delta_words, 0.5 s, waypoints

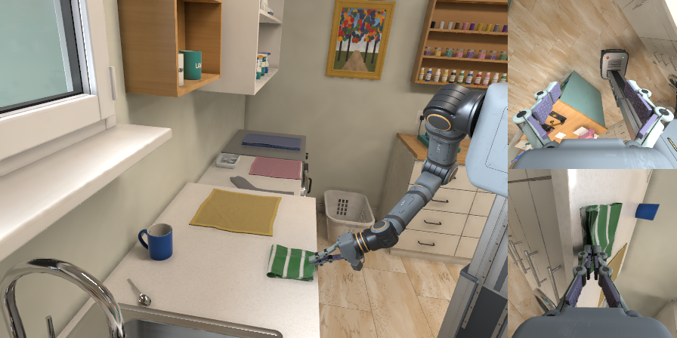R 234 659 861, -82 56 13, -56 -83 5, 2. L 581 179 219, 0 100 0, -59 0 81, 106. Camera 690, 2 38 92, 100 -6 0

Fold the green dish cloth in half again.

R up 5 tipright 1 open 27 L right 0 tipaway 0
